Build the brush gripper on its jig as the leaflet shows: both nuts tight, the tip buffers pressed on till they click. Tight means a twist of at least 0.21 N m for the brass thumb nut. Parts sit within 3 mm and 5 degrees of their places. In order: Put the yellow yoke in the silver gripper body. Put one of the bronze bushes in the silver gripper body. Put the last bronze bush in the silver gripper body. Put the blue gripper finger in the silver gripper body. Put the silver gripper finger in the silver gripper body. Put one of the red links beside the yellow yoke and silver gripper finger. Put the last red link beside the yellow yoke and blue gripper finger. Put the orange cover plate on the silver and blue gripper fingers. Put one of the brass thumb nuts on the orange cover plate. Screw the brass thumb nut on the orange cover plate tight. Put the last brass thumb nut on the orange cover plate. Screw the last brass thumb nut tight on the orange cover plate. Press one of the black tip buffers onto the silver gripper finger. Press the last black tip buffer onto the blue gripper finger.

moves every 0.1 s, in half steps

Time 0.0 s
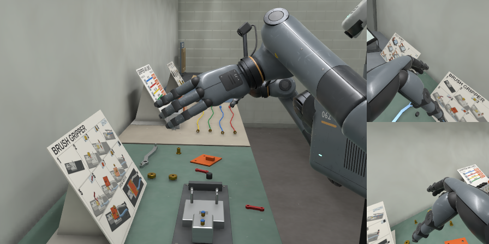C514 R539554575416546472452461579096t517487622i529606624m506607625r482607621e636613539 L500534435435554553561496579096t517513622i529394624m506393625r482393621e578543355

hold
B504500497
B514500489
B528499478
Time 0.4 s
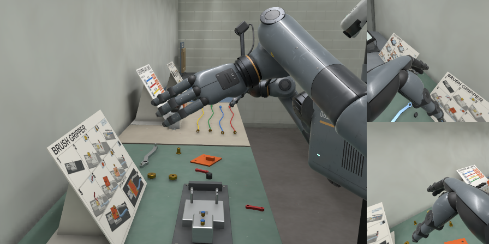C514 R539553576415545473454460580096t517487622i529606624m506607625r482607621e635613539 L497533437436554554563496578096t517513622i529394624m506393625r482393621e574543355

B542499467
L487506500 B552498460
R494502500 B558498455
R501500502 L499500503 B561497452
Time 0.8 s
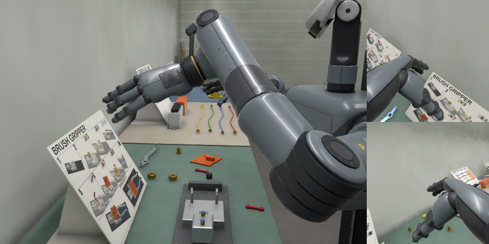C514 R529553582412546484464461585096t517487622i529606624m506607625r482607621e622613533 L470534448443554562572496569096t517513622i529394623m506393625r482393621e541544358

B561497453
B556498457
B549498464
B537499472
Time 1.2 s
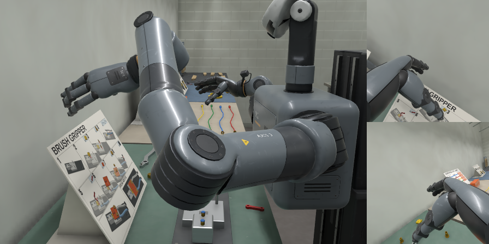C514 R521554589411546495475461588096t517487622i529606624m506607625r482607621e607613529 L445534464452555569580496560096t517513622i529394623m506393625r482393621e503543366

B524499483
R507498500 L510494498 B511500494
R506498498
hold
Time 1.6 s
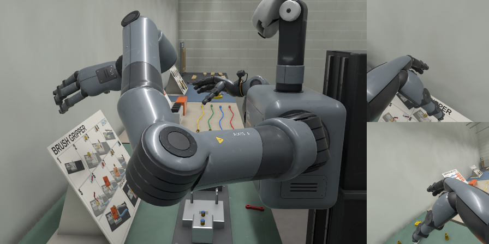C514 R519554590411546497477461589096t517487622i529606624m506607625r482607621e602613528 L442533467453554569581496558096t517513622i529394623m506393625r482393621e493543368

L502500499
hold
hold
hold
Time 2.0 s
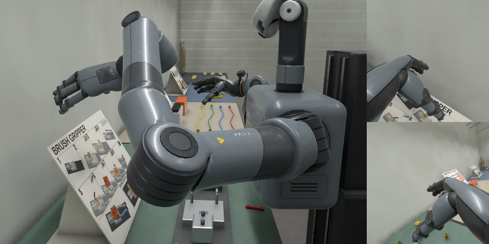C514 R519554590411546497477461589096t517487622i529606624m506607625r482607621e602613528 L442534467453554569581496558096t517513622i529394623m506393625r482393621e494544368

hold
hold
hold
hold
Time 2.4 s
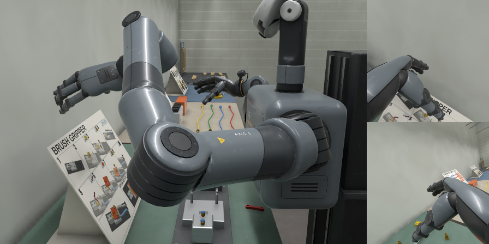C514 R519554590411546497477461589096t517487622i529606624m506607625r482607621e602613528 L442534467453554569581496558096t517513622i529394623m506393625r482393621e494544368

Rr500499500
Rr502480501
Rr504449488
Rr505438458
Rr503458448
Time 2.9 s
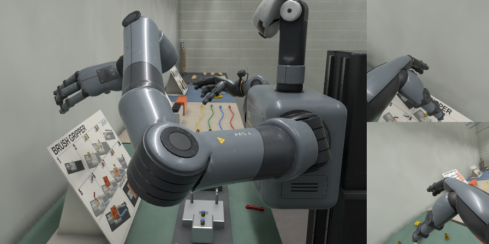C514 R519554590411546497477461589096t517487622i529606624m506607625r486555607e602613528 L442534467453554569581496558096t517513622i529394623m506393625r482393621e494544368

Rr501485461
hold
Rr500500495
hold
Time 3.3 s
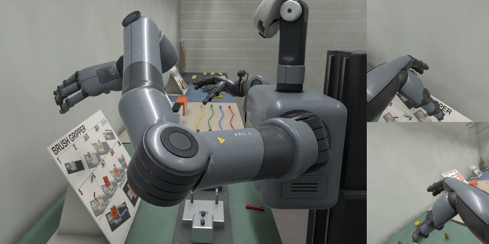C514 R520554590411546497477461589096t517487622i529606624m506607625r487540568e602613528 L442534467453554570581496558096t517513622i529394623m506393625r482393621e494544368

R499496498500498503500
R493486493497496510500r500500499e501500504
R485472489491492519500e501498509
R478458483485488528500e500496514
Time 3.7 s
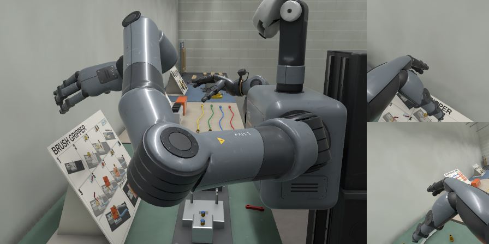C514 R518550589408539493477462589096t517487622i529606624m506607625r487540567e602613529 L442534467453554569581496558096t517513622i529394623m506393625r482393621e494544368

R475444479481484538500e498498518
R475432476474478546500e498498521
R479420473465472554500e497496524
R485412476455468561500e497496527
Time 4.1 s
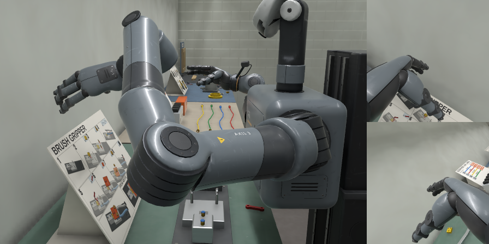C514 R512535583404505473473471592096t517487622i529606623m506607625r487540567e602611534 L442534467453554570581496558096t517513622i529394623m506393625r482393621e494543368

R494408485443464565500e495496531
R502408499431458569500e493494535
R508414519419452569500e491492536
R510430545407448569500e491492539
